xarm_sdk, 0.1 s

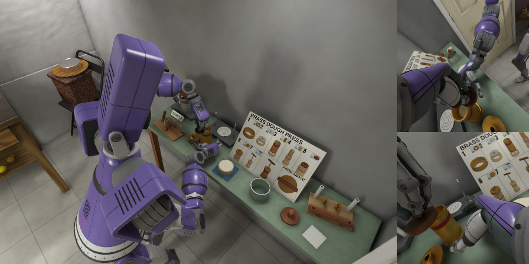R 494 172 913, 33 78 -53, 92 -39 0, 87, tips 15 -4 124, 24 98 125, 6 98 125, -10 40 66. L 464 213 1018, 3 4 -100, -9 100 3, 8, tips 15 -32 124, 24 -56 125, 6 -55 125, -10 -43 56. Base. Camera -5 -516 1854, 38 60 -71, 84 -54 -1
right.set_servo_cartesian([494.2, 172.5, 913.3, -179.7, -57.8, 66.6])
right.set_gripper_position(769)
right.move_thumb(15.2, -3.9, 124.3)
right.move_index(23.9, 98.1, 125.5)
right.move_middle(6.2, 97.9, 125.2)
right.move_ring(-10.3, 40.2, 65.5)
left.set_servo_cartesian([464.4, 212.5, 1017.7, 178.0, 1.7, -174.7])
left.set_gripper_position(75)
left.move_thumb(15.5, -32.3, 124.1)
left.move_index(23.6, -56.2, 125.0)
left.move_middle(5.7, -55.5, 125.0)
left.move_ring(-9.9, -42.6, 55.9)
base.move(0.0, 0.0, 0.0)

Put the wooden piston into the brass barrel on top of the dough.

right.set_servo_cartesian([493.9, 173.4, 912.4, -179.5, -57.7, 66.1])
right.set_gripper_position(768)
right.move_middle(6.2, 98.0, 125.2)
right.move_ring(-10.4, 40.2, 65.6)
left.set_servo_cartesian([507.2, 219.6, 1016.7, 177.3, 2.4, -174.8])
left.set_gripper_position(0)
left.move_thumb(16.3, -44.1, 120.4)
left.move_index(22.8, -51.9, 123.3)
left.move_middle(5.5, -49.9, 122.2)
left.move_ring(-9.9, -42.2, 56.0)
base.move(-0.1, -0.1, 0.0)
